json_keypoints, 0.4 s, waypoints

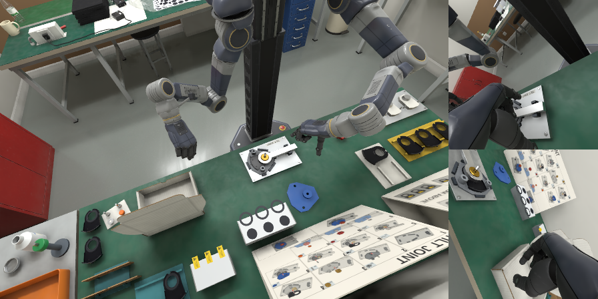R 301 -503 140, 14 -31 -94, 91 42 0, 10, tips 15 29 125, 15 64 125, 6 44 75, -10 40 66, -21 39 59. L 412 -79 104, 8 -22 -97, 93 37 -1, 70, tips 15 12 123, 15 -104 124, 6 -43 74, -10 -40 66, -22 -39 60. Base. Camera 722 -434 778, -51 9 -85, 34 93 -11
{"right": {"points": [284.0, -466.1, 253.3, 287.5, -509.3, 140.4, 314.4, -496.9, 140.4], "thumb": [14.6, 29.0, 124.6], "index": [15.2, 63.5, 125.4], "middle": [6.2, 43.6, 74.5], "ring": [-9.8, 40.2, 65.9], "little": [-20.9, 39.5, 59.4]}, "left": {"points": [402.7, -52.5, 220.3, 454.2, -62.4, 103.3, 370.7, -96.2, 104.1], "thumb": [15.3, 11.6, 123.2], "index": [15.2, -103.7, 124.4], "middle": [6.3, -43.3, 74.5], "ring": [-9.8, -40.3, 65.7], "little": [-21.6, -39.1, 59.6]}, "base": [0.0, 0.0, 0.000]}

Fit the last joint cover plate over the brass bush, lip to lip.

{"right": {"points": [283.9, -466.2, 253.2, 287.3, -509.5, 140.3, 314.4, -497.1, 140.3], "thumb": [14.4, 29.1, 124.6], "index": [15.4, 63.6, 125.2], "middle": [6.2, 43.5, 74.5], "ring": [-9.9, 40.2, 66.5], "little": [-20.6, 39.5, 59.4]}, "left": {"points": [444.7, 32.3, 221.7, 487.8, 53.6, 103.1, 426.3, -11.2, 102.7], "thumb": [15.3, 11.6, 123.5], "index": [15.1, -104.9, 124.3], "middle": [6.3, -43.3, 74.6], "ring": [-9.9, -40.8, 65.1], "little": [-21.4, -39.2, 59.7]}}
